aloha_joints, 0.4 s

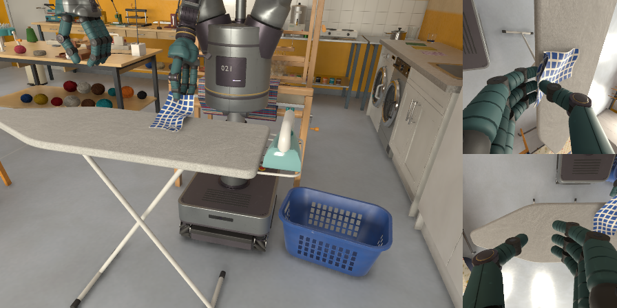R joints 32 23 9 109 -32 44 -92, 561 -484 1101, 0 1 -100, 0 100 1, 60, tips 0 -45 232, 37 42 235, 0 43 235, -37 43 235. L joints -32 62 16 132 -114 53 -27, 457 -156 950, 48 1 -88, 88 0 48, 0, tips 0 12 229, 37 -13 235, 0 -16 232, -37 -13 235. Torso joints 241. Camera 1642 345 1340, -87 -19 -46, -23 97 3
[-0.565, 1.084, 0.271, 2.305, -1.992, 0.919, -0.467, 0.00, 0.000, 0.012, 0.229, 0.037, -0.013, 0.235, 0.000, -0.016, 0.232, -0.037, -0.013, 0.235, 0.562, 0.399, 0.157, 1.905, -0.551, 0.774, -1.603, 0.30, 0.000, -0.045, 0.232, 0.037, 0.042, 0.235, 0.000, 0.043, 0.235, -0.037, 0.043, 0.235, 0.241]

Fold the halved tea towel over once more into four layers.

[-0.514, 0.975, 0.297, 2.271, -1.754, 0.754, -0.747, 0.00, 0.000, 0.002, 0.225, 0.037, -0.013, 0.235, 0.000, -0.001, 0.226, -0.037, -0.013, 0.235, 0.562, 0.398, 0.156, 1.906, -0.551, 0.773, -1.603, 0.30, 0.000, -0.046, 0.232, 0.037, 0.042, 0.235, 0.000, 0.043, 0.235, -0.037, 0.043, 0.235, 0.241]
